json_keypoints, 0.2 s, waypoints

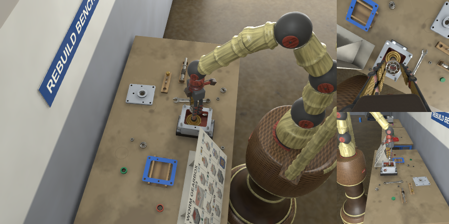R 485 109 216, 0 0 -100, 81 -58 0, 45. Base. Camera 112 830 1465, 32 -43 -85, -84 -55 -4
{"arm": {"points": [484.7, 108.4, 336.3, 458.6, 127.9, 216.3, 511.4, 90.1, 216.3]}, "base": [0.0, 0.0, 0.000]}

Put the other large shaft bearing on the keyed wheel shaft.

{"arm": {"points": [485.6, 109.0, 329.2, 463.0, 125.2, 209.2, 508.4, 92.7, 209.2]}, "base": [0.0, 0.1, 0.000]}
